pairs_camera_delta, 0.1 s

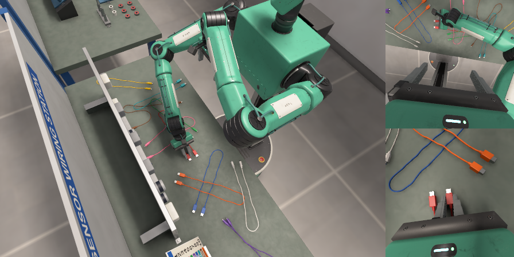R -28 146 1287, 29 82 49, -84 46 -28, 16. L 63 -247 962, -3 48 88, -49 -77 40, 110. Base. Camera 1216, 3 -48 -88

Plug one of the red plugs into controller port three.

R: position x=-2 y=-8 z=-10 rotation rx=+0.1 ry=+0.1 rz=+0.5 grip=-16 | L: position x=+0 y=+0 z=+0 rotation rx=+0.0 ry=-0.1 rz=+0.0 | base forward=+0 left=+0 turn_left=+0.0
